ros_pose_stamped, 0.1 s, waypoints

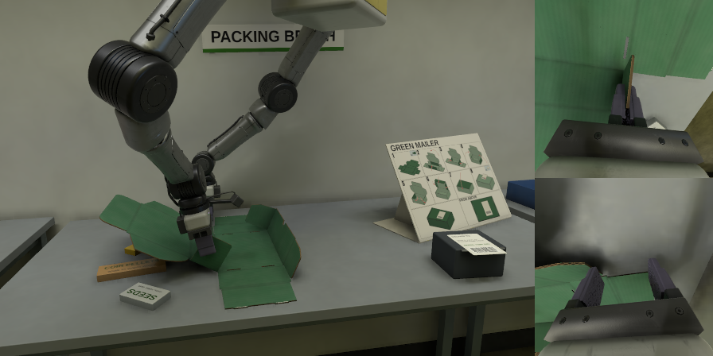R 461 -94 833, -1 1 -100, 56 -83 -2, 69. L 246 201 867, -15 -12 -98, -58 82 -1, 3. Base. Camera -283 891 1245, 45 -86 -24, -89 -46 -3
right_pose: {position: {x: 0.4610, y: -0.0938, z: 0.8332}, orientation: {x: -0.955, y: -0.296, z: 0.004, w: 0.007}}
right_gripper: {position: 0.0695}
left_pose: {position: {x: 0.2463, y: 0.2011, z: 0.8673}, orientation: {x: 0.300, y: -0.949, z: 0.034, w: 0.091}}
left_gripper: {position: 0.0030}
base: {forward: 0.0000, left: 0.0000, turn_left: 0.000}

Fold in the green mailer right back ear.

right_pose: {position: {x: 0.4545, y: -0.0890, z: 0.8330}, orientation: {x: -0.956, y: -0.293, z: 0.006, w: 0.014}}
right_gripper: {position: 0.0700}
left_pose: {position: {x: 0.2453, y: 0.2013, z: 0.8662}, orientation: {x: 0.292, y: -0.953, z: 0.024, w: 0.083}}
left_gripper: {position: 0.0000}
base: {forward: 0.0001, left: 0.0001, turn_left: 0.000}
